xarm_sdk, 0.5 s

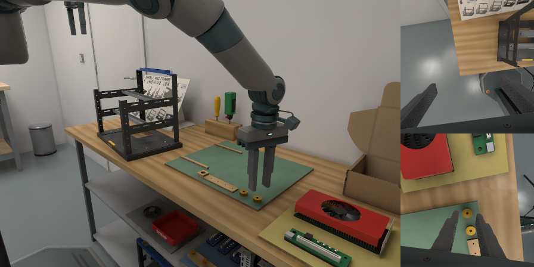R 477 -726 867, 0 0 -100, -94 33 0, 36. L 472 398 1307, 0 0 -100, 0 -100 0, 128. Base. Camera -76 -1057 1219, 67 68 -31, 71 -70 0
right.set_servo_cartesian([476.8, -726.1, 867.0, -179.9, 0.1, -109.5])
right.set_gripper_position(237)
left.set_servo_cartesian([472.4, 397.8, 1306.7, -179.9, 0.1, 0.0])
left.set_gripper_position(850)
base.move(0.0, 0.0, 0.0)

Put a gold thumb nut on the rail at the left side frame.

right.set_servo_cartesian([478.2, -722.8, 844.6, -179.9, 0.1, -109.5])
left.set_servo_cartesian([472.2, 397.9, 1306.8, -179.9, 0.1, 0.0])
